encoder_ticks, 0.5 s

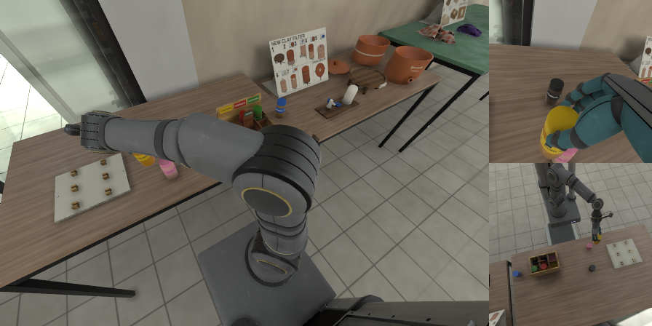R joints -38 1 -1 104 -43 53 111, 477 206 200, 31 31 -90, 71 -70 0, 33, tips 13 13 106, 21 57 105, 4 59 104. Torso joints 431. Base. Camera 3 122 595, 52 -30 -80, -50 -86 0
1612,2063,2040,3230,1556,2652,3313,33,13,13,106,21,57,105,4,59,104,431,0,0,2048

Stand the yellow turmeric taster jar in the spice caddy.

1718,2032,1951,3252,1554,2671,3322,18,15,49,96,18,40,99,4,43,97,431,0,0,2048
